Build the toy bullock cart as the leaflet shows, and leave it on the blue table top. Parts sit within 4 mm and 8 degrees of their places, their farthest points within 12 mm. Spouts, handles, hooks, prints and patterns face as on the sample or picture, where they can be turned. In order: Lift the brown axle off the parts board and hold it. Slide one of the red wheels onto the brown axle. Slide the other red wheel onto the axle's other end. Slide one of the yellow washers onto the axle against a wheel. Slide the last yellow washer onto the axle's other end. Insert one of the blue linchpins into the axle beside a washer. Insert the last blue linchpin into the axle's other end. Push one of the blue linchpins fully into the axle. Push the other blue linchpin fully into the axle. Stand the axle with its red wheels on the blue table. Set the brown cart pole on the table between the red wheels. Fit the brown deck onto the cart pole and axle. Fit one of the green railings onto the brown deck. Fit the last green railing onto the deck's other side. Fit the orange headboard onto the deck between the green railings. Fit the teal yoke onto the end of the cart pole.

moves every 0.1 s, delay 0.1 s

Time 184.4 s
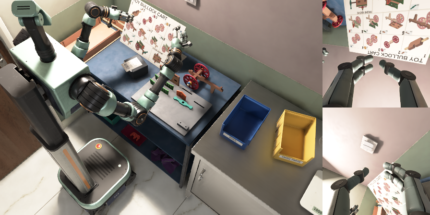C556 R526757546517495598551586495032t500475645i512524646m488524647e471794431 L453763582578548540447516583013t500516646i512485647m488485647e377794518

B492522546
B494515533
B497508518
hold
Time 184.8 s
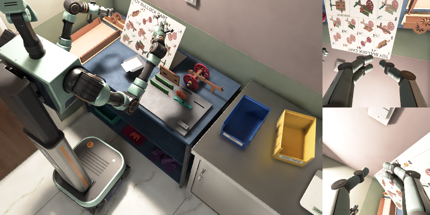C556 R501757567505495600551586502032t500475645i512524646m488524647e460794447 L425763594572548550437516576013t500516646i512485647m488485647e355794520

hold
hold
hold
hold
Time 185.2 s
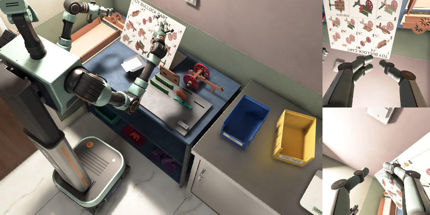C556 R503757567504495600551586502032t500475645i512524646m488524647e460794448 L426763593572548550437516576013t500516646i512485647m488485647e354794520

hold
hold
hold
R500499499502501503500
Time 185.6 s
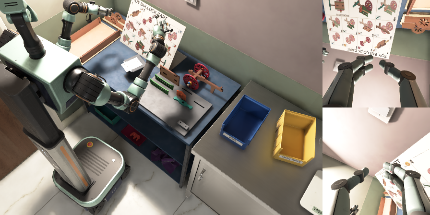C556 R502757567504495600551586502032t500475645i512524646m488524647e460794448 L425763593572548550437516576013t500516646i512485647m488485647e354794520

R500499499504501506500
R499499498506502510500
R500498498508503513500
R501497498510503516500
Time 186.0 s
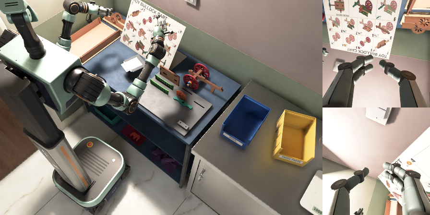C556 R502757567508489599541591507032t500475645i512524646m488524647e458795448 L425763593572548550437516576013t500516646i512485647m488485647e354794520

R503497498510503516500
R504497497510504517500
R505496497510504516500
R505495497510504516500
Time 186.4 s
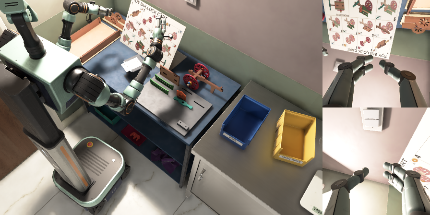C556 R504756566517477596518596520032t500475645i512524646m488524647e454797447 L425763593572548550437516576013t500516646i512485647m488485647e354794520

R505495496511504516500
R506494496511504516500
R507494496511504516500
R507494496511504515500
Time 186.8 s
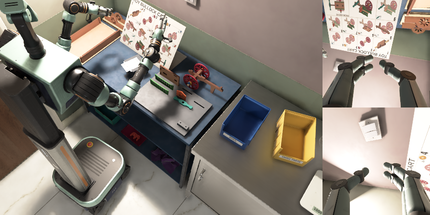C556 R508753565529468590497594535032t500475645i512524646m488524647e449798448 L425763593572548550437516576013t500516646i512485647m488485647e354794520

R507494495511504515500
R508493495511504516500
R508492495511504515500
R508492495511504515500
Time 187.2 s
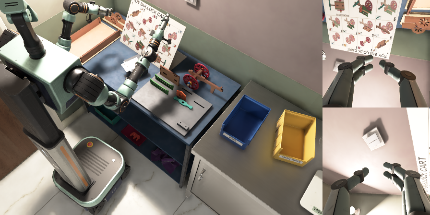C556 R512751563542462582478584550032t500475645i512524646m488524647e445798451 L425763593572548550437516576013t500516646i512485647m488485647e354794520

R509492495511504516500
R510491494512504515500
R509492494512504514500
R510492494512504515500
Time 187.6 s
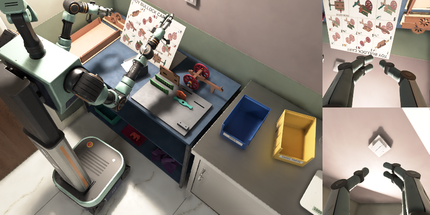C556 R516748561556460573464567565032t500475645i512524646m488524647e443797454 L425763593572548550437516576013t500516646i512485647m488485647e354794520

R510492494512504515500
R511491494513504515500
R511492493512504514500
R511492493512504515500
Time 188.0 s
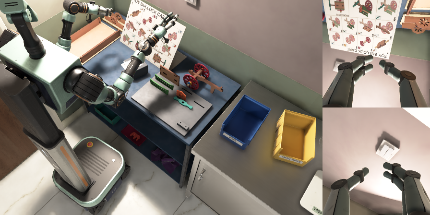C556 R521746558568461562455545578032t500475645i512524646m488524647e441795458 L425763593572548550437516576013t500516646i512485647m488485647e354794520

R511492493513504515500
R512492493513504514500
R513492492513504514500
R512493492512504514500
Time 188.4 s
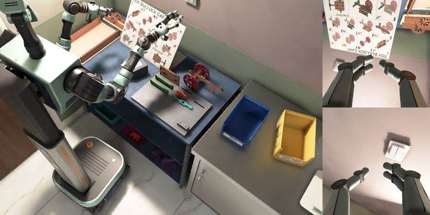C556 R527743556579466551453519586032t500475645i512524646m488524647e441792463 L425763593572548550437516576013t500516646i512485647m488485647e354794520

R512493492512505514500
R512493492513505515500
R512494492513505514500
R513494491513505514500
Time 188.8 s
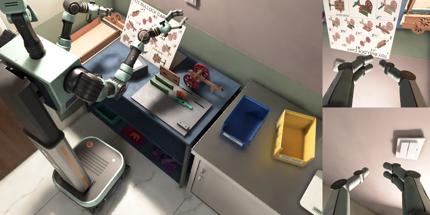C556 R533741552590477538459489591032t500475645i512524646m488524647e443788468 L425763593572548550437516576013t500516646i512485647m488485647e354794520

R513495491512505514500
R512496491512505514500
R511498490512505514500
R510498490512506514500
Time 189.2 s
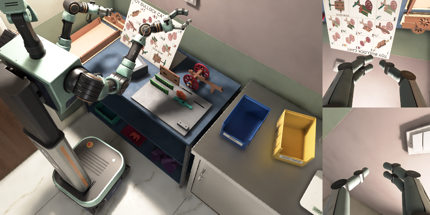C556 R538740549595489529469468589032t500475645i512524646m488524647e445784471 L425763593572548550437516576013t500516646i512485647m488485647e354794520

R510499490512506515500
R509502490511506515500
R507504490511506515500
R505505490511506515500
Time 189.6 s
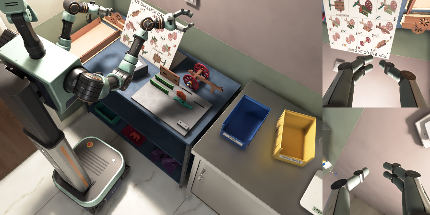C556 R543741545598506520486447584032t500475645i512524646m488524647e450780475 L425763593572548550437516576013t500516646i512485647m488485647e354794520

R504508491510507515500
R502512491509507516500
R499515491509506516500
R495520491508506517500
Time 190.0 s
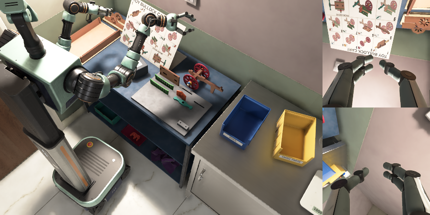C556 R544746541596526513507435575032t500475645i512524646m488524647e453776477 L425763593572548550437516576013t500516646i512485647m488485647e354794520

R491523491507507517500
R487528492505507518500
R483533494504506518500
R478539495502505518500
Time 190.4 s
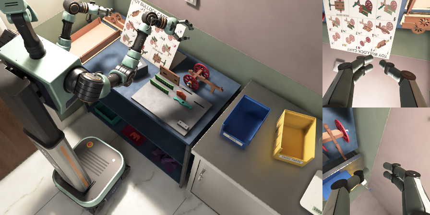C556 R540758538587549507532433567032t500475645i512524646m488524647e454775477 L425763593572548550437516576013t500516646i512485647m488485647e354794520

R474543496501505518500
R471544498499504518500
R469545499497503518500
R470543500495502516500
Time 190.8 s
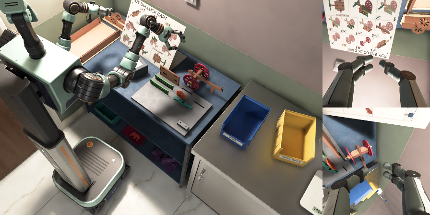C556 R528778537571570502553444564032t500475645i512524646m488524647e451777477 L425763593572548550437516576013t500516646i512485647m488485647e354794520

R469543501493501515500
R468542502491500514500
R467543502490500514500
R470539503488499513500
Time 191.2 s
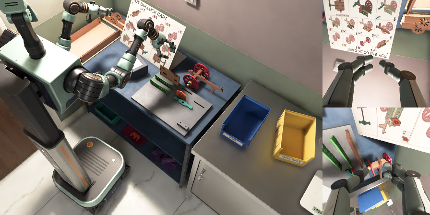C556 R514797538555583492564465568032t500475645i512524646m488524647e447778477 L425763593572548550437516576013t500516646i512485647m488485647e354794520

R473536503485498512500
R479529503484498510500
R485521502485497508500
R492513499490497505500
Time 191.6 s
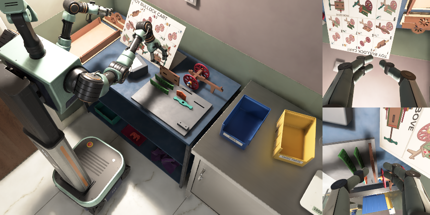C556 R503812539541587474566491574032t500475645i512524646m488524647e447774481 L425763593572548550437516576013t500516646i512485647m488485647e354794520

R498508496494499503500
hold
hold
hold
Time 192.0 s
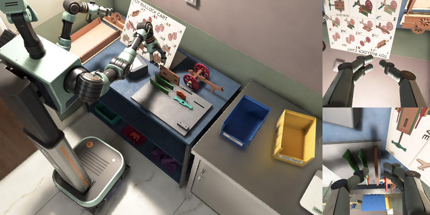C556 R502816538538587467565500576032t500475645i512524646m488524647e449769484 L425763593572548550437516576013t500516646i512485647m488485647e354794520

hold
R502505497t500505500i500496500m500495500
R505510495500499499500
R506512493t500505500i500496500m500495500
R506513493t500505500i500496500m500495500
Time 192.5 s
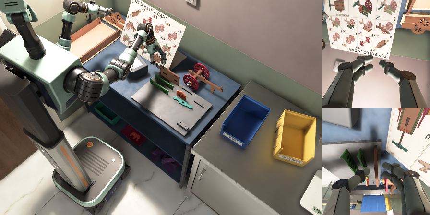C556 R503818538538586467565500576026t500478645i512521646m488521647e449770483 L425763593572548550437516576013t500516646i512485647m488485647e354794520

R506512493t500505500i500496500m500495500
R504509495t500505500i500496500m500495500
R502505496t500505500i500496500m500495500
R500501498t500505500i500496500m500495500
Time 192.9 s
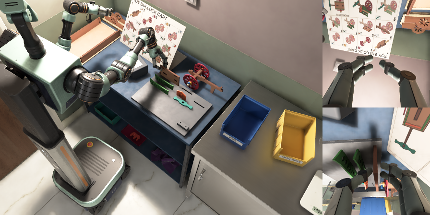C556 R506823535539586467565500576015t500484645i512517646m488515647e450772481 L425763593572548550437516576013t500516646i512485647m488485647e354794520

Rt500505500i500496500m500495500
Rt500505500i500496500m500495500
Rt500500499i500496501m500499500
Rt500499499i500496500
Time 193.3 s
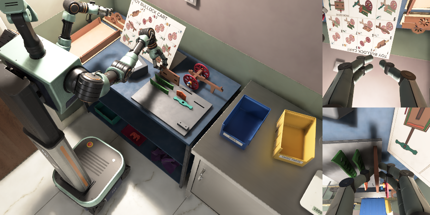C556 R506824535539586467565500576006t500488646i512512646m488511647e451772481 L425763593572548550437516576013t500516646i512485647m488485647e354794520

Rt500506498i500498499m500495498
R500498498t500515494i500493496m500489495
R499493498t500522490i500487494m500483493
R499487498t500523488i500484492m500481491
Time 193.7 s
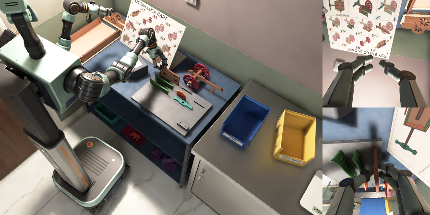C556 R506824535539586467564500576004t500489645i512511646m488510647e450772481 L425763593572548550437516576013t500516646i512485647m488485647e354794520

R499484499
R499485499t500521489
R499490499i500485493
hold
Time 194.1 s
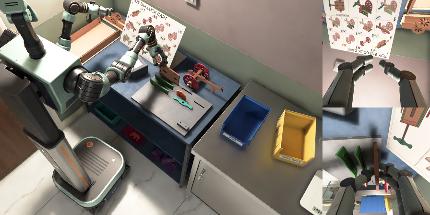C556 R506818535539586468564500577002t500491645i512510646m488510647e450772481 L425763593572548550437516576013t500516646i512485647m488485647e354794520

R500498498
hold
hold
R500490498502500499500
R502478497504501497500
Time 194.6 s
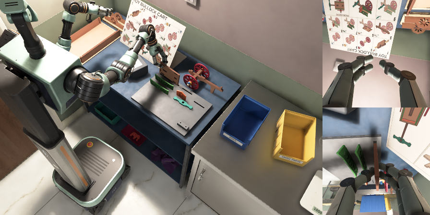C556 R506818535539586468564500576003t500491645i512510646m488510647e450772481 L425763593572548550437516576013t500516646i512485647m488485647e354794520

R506465493507501493500
R511456489511501489500
R517452485513501487500
R521453484513502486500
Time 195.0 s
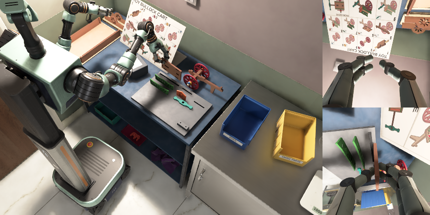C556 R509804533547585477565485575002t500491645i512510646m488510647e447777478 L425763593572548550437516576013t500516646i512485647m488485647e354794520

R525457485513502486500
R528460486514502486500
R531461487514502486500
R533464487514502486500
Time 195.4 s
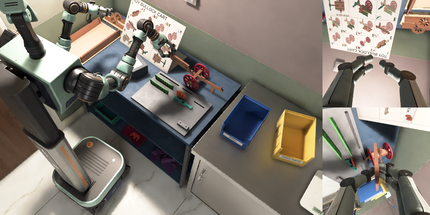C556 R520785527563577492561458567002t500491645i512510646m488510647e447782474 L425763593572548550437516576013t500516646i512485647m488485647e354794520

R537467489514502486500
R540471490514502486500
R543475493514501486500
R545480496513501486500
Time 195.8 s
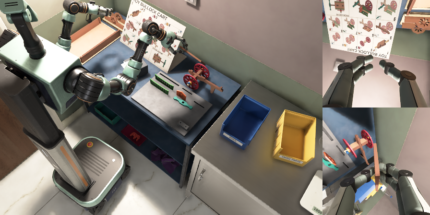C556 R538770523579561506550431552002t500491645i512511646m488510647e459784466 L425763593572548550437516576013t500516646i512485647m488485647e354794520

R547485499513502486500
R544492502512501488500
R531497502510500490500
R517499502507500493500
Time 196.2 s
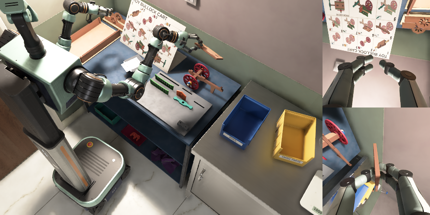C556 R557765523588546514538416539002t500491645i512511646m488510647e468783460 L425763593572548550437516576013t500516646i512485647m488485647e354794520

R505500501
hold
R499499499500500499500
hold
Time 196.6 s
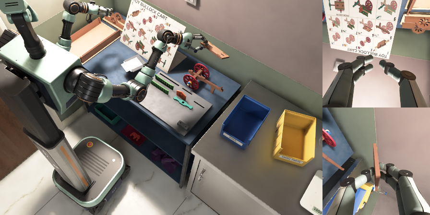C556 R562765524590539516533412533002t500491645i512511646m488510647e470783458 L425763593572548550437516576013t500516646i512485647m488485647e354794520

Rt500520489m500480490
B500499500
B502493496
B504482489
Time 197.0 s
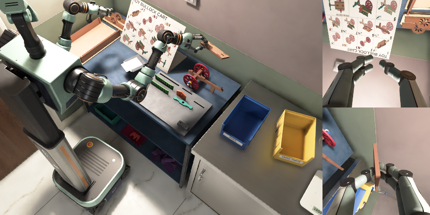C556 R562765524591539516532411533002t500491645i512511646m488510647e470783458 L425763593572548550437516576013t500516646i512485647m488485647e354794520

B507468481
B509456475
B511446468
B512441465
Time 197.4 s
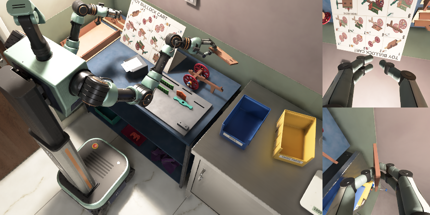C556 R576764510592538511533411532002t500491645i512511646m488510647e482783448 L443763586575548546441517579013t500516646i512485647m488485647e370794516

R499499498501500500500 B513439464
B513439464
B511443466
R498498499 B510450469
